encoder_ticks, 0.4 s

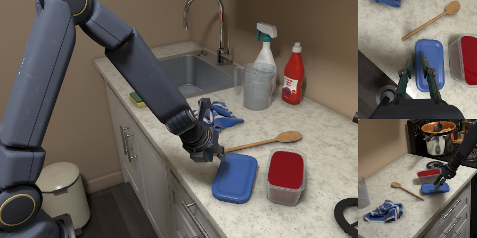R joints -18 26 -14 127 114 22 30, 558 107 70, 54 31 -78, 69 -70 20, 23. Camera 217 -477 564, 34 80 -49, 90 -42 -6
1840,2345,1891,3490,3349,2293,2389,23

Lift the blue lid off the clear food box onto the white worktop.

1878,2191,1883,3595,3276,2308,2412,63
